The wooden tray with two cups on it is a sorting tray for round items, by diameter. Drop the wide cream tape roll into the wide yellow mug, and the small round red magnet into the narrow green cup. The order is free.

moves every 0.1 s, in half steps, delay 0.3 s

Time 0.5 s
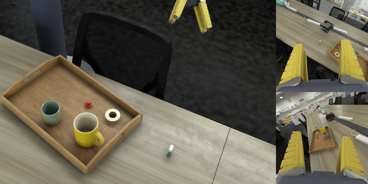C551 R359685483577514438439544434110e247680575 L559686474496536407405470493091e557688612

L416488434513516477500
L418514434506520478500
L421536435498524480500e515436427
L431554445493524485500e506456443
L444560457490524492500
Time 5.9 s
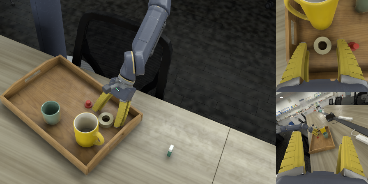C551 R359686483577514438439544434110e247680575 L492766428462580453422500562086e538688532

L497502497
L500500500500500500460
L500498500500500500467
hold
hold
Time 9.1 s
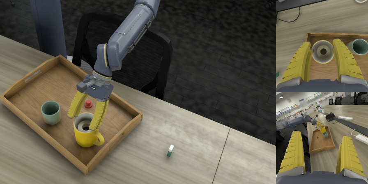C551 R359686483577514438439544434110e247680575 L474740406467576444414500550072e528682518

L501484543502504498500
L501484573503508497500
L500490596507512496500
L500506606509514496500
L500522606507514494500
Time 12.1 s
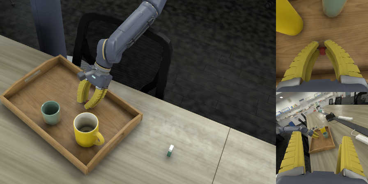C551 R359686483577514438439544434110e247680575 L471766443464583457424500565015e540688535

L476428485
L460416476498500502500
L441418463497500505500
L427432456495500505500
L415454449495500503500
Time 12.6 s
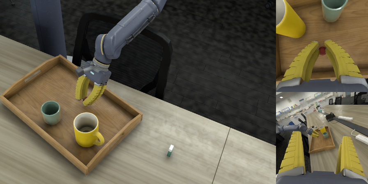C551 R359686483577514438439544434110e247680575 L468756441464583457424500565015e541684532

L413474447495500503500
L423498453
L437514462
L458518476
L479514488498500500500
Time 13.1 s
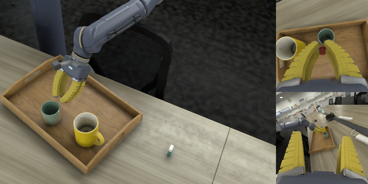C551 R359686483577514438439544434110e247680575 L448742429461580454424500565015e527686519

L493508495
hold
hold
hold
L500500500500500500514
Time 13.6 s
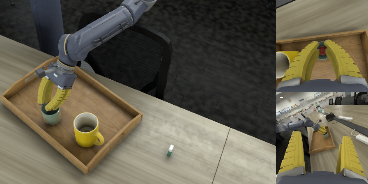C551 R359686483577514438439544434110e247680575 L440746424460579453424500565015e521688516

hold
hold
hold
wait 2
L503488503500500500540
L508470509500500500540
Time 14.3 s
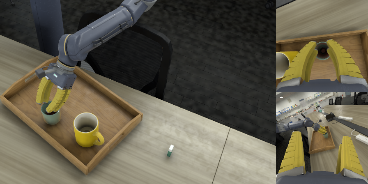C551 R359686483577514438439544434110e247680575 L440746425460579453424500565031e521688516

L518446519500500500540
L527426533500500500540
L535424542500500500540
L535434542500500502529
L527456533
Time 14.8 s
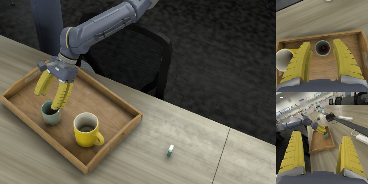C551 R359686483577514438439544434110e247680575 L444736429461579453424500565081e528683518

L517474521
L508488510
hold
hold
hold
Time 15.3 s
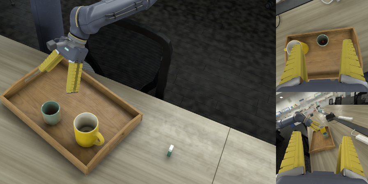C551 R359686483577514438439544434110e247680575 L450725436460579453424500565110e537677523

hold
hold
hold
hold
hold
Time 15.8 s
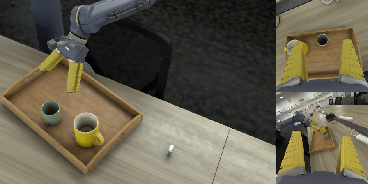C551 R359686483577514438439544434110e247680575 L450725436460579453424500565110e537677523

hold
hold
hold
hold
hold
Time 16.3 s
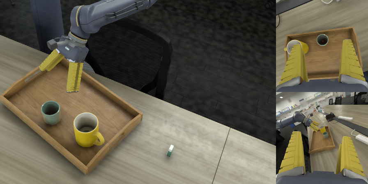C551 R359686483577514438439544434110e247680575 L450725436460579453424500565110e537677523

done
